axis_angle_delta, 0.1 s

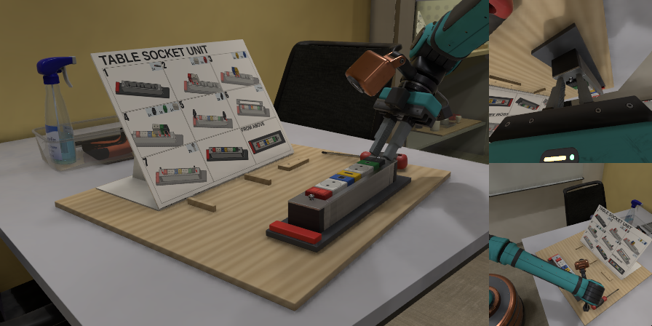R 764 -118 82, -12 59 -80, -98 -20 0, 23. Camera 61 414 335, 90 -32 -30, -35 -94 -3

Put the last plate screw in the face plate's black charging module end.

position: 0.0 0.0 0.0
